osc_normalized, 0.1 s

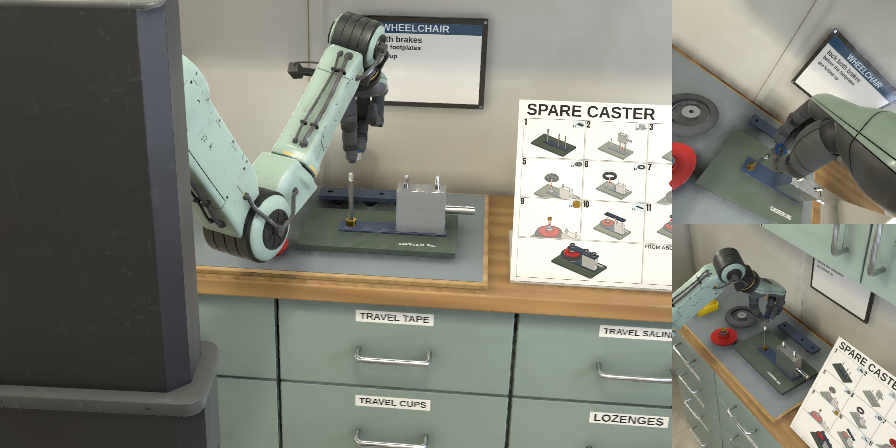R 663 -221 1081, 3 0 -100, 100 -4 3, 19, tips 19 34 149, 31 72 151, 8 73 150, -14 51 68. Base. Camera -1099 -354 1788, 90 8 -43, 9 -100 0

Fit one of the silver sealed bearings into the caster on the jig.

[0.005, 0.011, -0.064, 0.000, 0.000, 0.000, 0.93, 0.000, 0.000, 0.000, 0.000, 0.000, 0.000, 0.000, 0.000, 0.000, 0.000, 0.000, 0.000, 0.000, 0.000, 0.000]
